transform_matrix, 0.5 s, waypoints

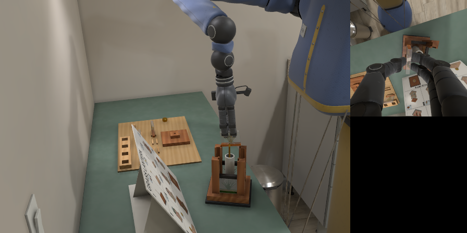R 465 116 242, -9 3 -100, 27 96 0, 7, tips 0 -15 176, 15 14 178, -15 14 178. Base. Camera 707 1293 850, -4 -91 -41, -100 7 -6
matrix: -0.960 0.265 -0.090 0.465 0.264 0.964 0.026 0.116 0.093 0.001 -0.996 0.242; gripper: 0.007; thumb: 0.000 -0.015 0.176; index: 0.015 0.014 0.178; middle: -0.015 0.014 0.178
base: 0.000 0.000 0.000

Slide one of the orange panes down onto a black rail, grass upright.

matrix: -0.963 0.265 -0.047 0.466 0.265 0.964 0.018 0.115 0.050 0.005 -0.999 0.236; gripper: 0.000; thumb: 0.000 -0.002 0.170; index: 0.015 0.004 0.174; middle: -0.015 0.002 0.174
